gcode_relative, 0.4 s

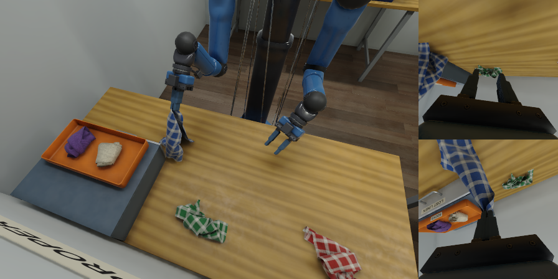R 476 -265 302, 66 -3 -75, 20 97 14, 2. L 443 125 169, 59 -40 -70, 53 85 -3, 41. Base. Camera 909 60 885, -49 -22 -84, -35 94 -4

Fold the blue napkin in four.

T1 G91 G1 X20.2 Y64.3 Z34.4 A10.6 B-3.7 C-3.2 S2.9
T2 G91 G1 X-17.9 Y-19.2 Z-0.6 A0.3 B-2.7 C-5.4 S41.0
